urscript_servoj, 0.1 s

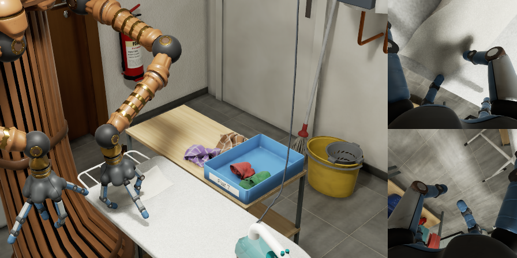R joints 102 93 -122 134 69 -65 54, 348 -507 996, 0 0 -100, 95 -31 0, 39, tips 0 -29 179, 146 0 157, 0 30 179, -146 0 157. L joints -12 78 -113 89 74 -75 -16, 460 -230 904, 8 12 -99, 53 83 14, 71, tips 0 46 179, 146 0 158, -1 -45 179, -146 0 158. Torso joints 487. Base. Camera 1269 -1575 2124, -32 80 -52, 93 36 -2
servoj([1.7811, 1.6279, -2.1270, 2.3382, 1.1976, -1.1357, 0.9357]) # right
rq_move(204) # right
set_thumb([0.000, -0.029, 0.179]) # right
set_index([0.146, 0.000, 0.157]) # right
set_middle([0.000, 0.030, 0.179]) # right
set_ring([-0.146, 0.000, 0.157]) # right
servoj([-0.2052, 1.3528, -1.9670, 1.5459, 1.2955, -1.3141, -0.2832]) # left
rq_move(162) # left
set_thumb([0.000, 0.046, 0.179]) # left
set_index([0.146, 0.000, 0.158]) # left
set_middle([-0.001, -0.045, 0.179]) # left
set_ring([-0.146, 0.000, 0.158]) # left
set_torso([0.487])
set_base([0.000, 0.000, 0.0000])

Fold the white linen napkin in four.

set_ring([-0.146, 0.000, 0.158]) # right
servoj([-0.1990, 1.3621, -1.9602, 1.5659, 1.2992, -1.3250, -0.2834]) # left
rq_move(173) # left
set_thumb([0.000, 0.041, 0.179]) # left
set_index([0.146, 0.000, 0.157]) # left
set_middle([0.000, -0.042, 0.179]) # left
set_ring([-0.146, 0.000, 0.157]) # left
set_base([0.000, 0.000, -0.0003])
